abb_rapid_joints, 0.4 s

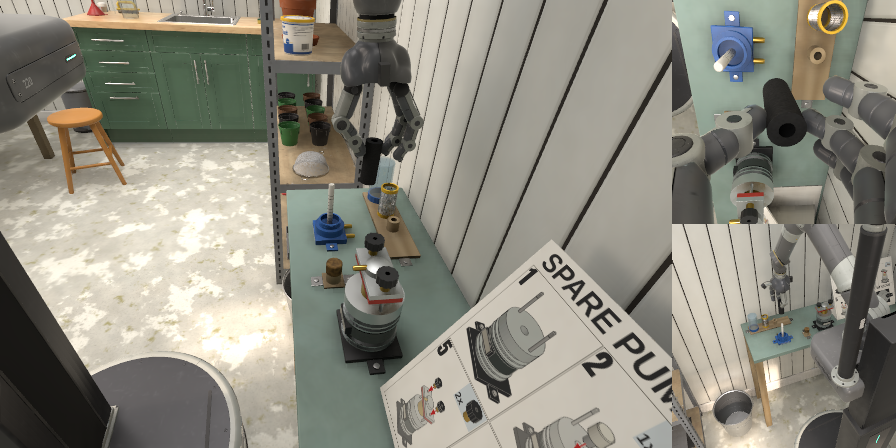R joints -21 38 -13 106 4 37 -5, 610 94 224, 10 0 -100, 99 -8 10, 26, tips 0 -26 176, 30 40 178, 0 24 179, -30 40 178. Torso joints 925. Base. Camera 394 -486 481, 21 78 -59, 97 -22 6
MoveAbsJ [-20.6,38.4,-13.0,106.0,4.1,36.6,-5.2], vmax, fine, tool0;
g_MoveTo 26.1;
Set_thumb [0.0,-25.9,175.8];
Set_index [30.3,40.0,178.4];
Set_middle [0.0,23.6,179.4];
Set_ring [-30.3,40.0,178.4];
Set_torso [924.6];
Set_base [0.0,0.0,0.0];

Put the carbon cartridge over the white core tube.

MoveAbsJ [-26.0,33.8,-13.4,116.2,5.7,30.7,0.1], vmax, fine, tool0;
g_MoveTo 11.1;
Set_thumb [0.0,-13.5,171.6];
Set_index [30.3,39.7,178.4];
Set_middle [0.0,7.5,174.1];
Set_ring [-30.3,39.6,178.4];
Set_base [0.1,0.0,0.0];
